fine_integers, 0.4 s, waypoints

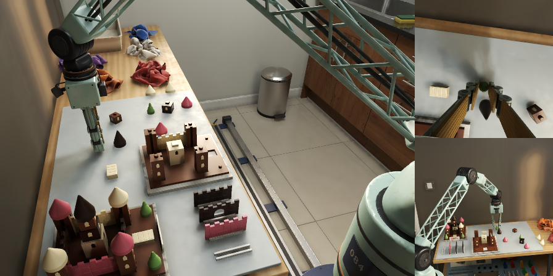R 761 -570 826, 0 0 -100, -1 -100 0, 28. Base. Camera 646 323 1454, -23 -77 -60, -96 28 0
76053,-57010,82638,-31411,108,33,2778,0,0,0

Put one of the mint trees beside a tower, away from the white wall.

74806,-56160,90430,-31417,106,24,2501,8,-17,0
